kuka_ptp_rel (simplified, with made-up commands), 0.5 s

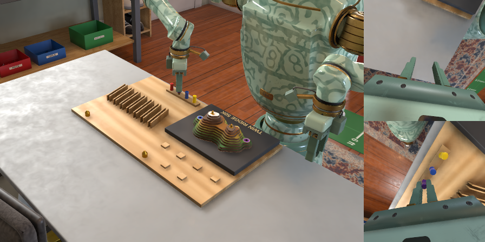R joints 103 58 -110 137 -132 91 -88, 366 -222 48, 0 0 -100, 63 78 0, 12. L joints 115 81 -100 129 127 -109 2, 397 355 144, 0 0 -100, -98 -18 0, 44. Torso joints 219. Base. Camera 1154 757 755, -53 -64 -56, -78 62 3

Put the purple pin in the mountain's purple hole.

R: PTP_REL {A1 2.54, A2 -18.86, A3 8.81, A4 -4.08, A5 6.86, A6 6.52, A7 10.52}
R: GRIP(0.0)
L: PTP_REL {A1 0.02, A2 -0.02, A3 0.01, A4 0.03, A5 0.02, A6 -0.03, A7 0.06}
